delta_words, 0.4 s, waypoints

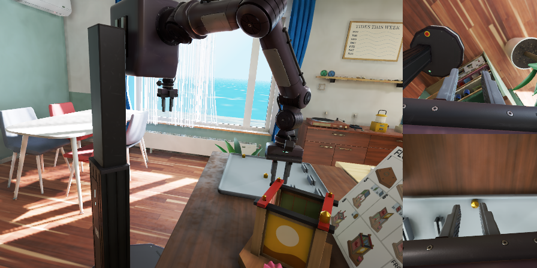R 288 324 716, 0 100 0, -99 0 15, 29. L -184 205 1313, 0 100 0, 77 0 64, 36. Base. Camera 422, 2 25 97, 100 -7 0

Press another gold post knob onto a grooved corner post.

R left 8 down 25 away 30 cw 4 L right 0 tipaway 0 B500500500
